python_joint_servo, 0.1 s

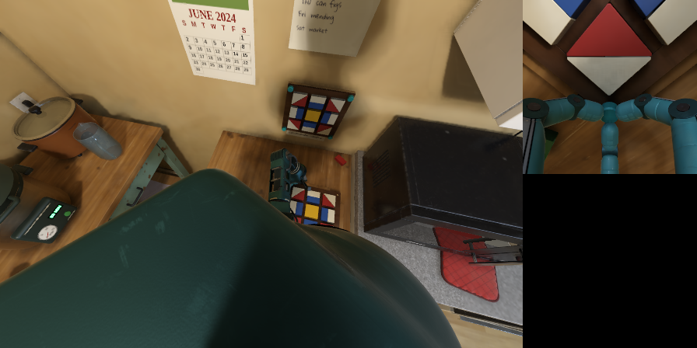R joints -49 19 72 -40 -86 -95, 405 267 32, 0 0 -100, -82 57 0, 16, tips 0 -17 137, 14 8 137, -14 8 137. Torso joints 831. Base. Head 54 62. Camera 67 50 846, 27 37 -89, 81 -59 0
arm.servo_j([-0.855, 0.333, 1.251, -0.694, -1.508, -1.661])
arm.gripper.move(0.016)
arm.move_thumb(0.000, -0.017, 0.137)
arm.move_index(0.014, 0.008, 0.137)
arm.move_middle(-0.014, 0.008, 0.137)
torso.move(0.831)
base.move(0.000, 0.000, 0.000)
head.move(0.937, 1.089)

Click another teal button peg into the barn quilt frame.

arm.servo_j([-0.852, 0.338, 1.225, -0.693, -1.491, -1.652])
arm.gripper.move(0.001)
arm.move_thumb(0.000, -0.004, 0.127)
arm.move_index(-0.004, -0.001, 0.122)
arm.move_middle(0.003, -0.001, 0.122)
